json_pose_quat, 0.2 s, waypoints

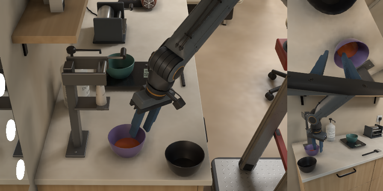R 642 376 931, 28 -11 -95, 76 63 15, 44. Camera 607 1444 1853, 2 -80 -59, -100 -1 -1
{"arm": {"position": [0.642, 0.376, 0.931], "rotation": [0.153, 0.430, 0.890, 0.013], "gripper": 0.044}}

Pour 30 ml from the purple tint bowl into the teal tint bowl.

{"arm": {"gripper": 0.008}}
